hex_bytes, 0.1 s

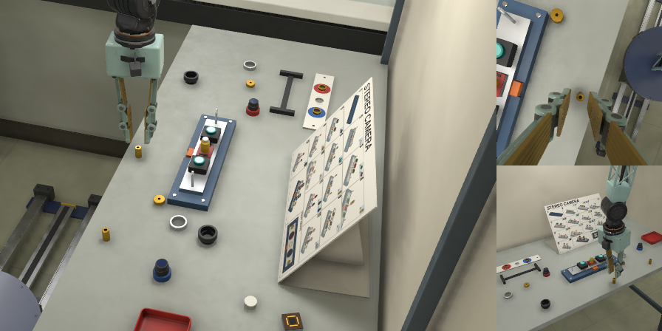R -193 973 1178, 1 99 -14, -100 1 1, 32. Base. Camera 1851, 5 67 74, 100 -8 0

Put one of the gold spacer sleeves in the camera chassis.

800800800800800800D1D800800800
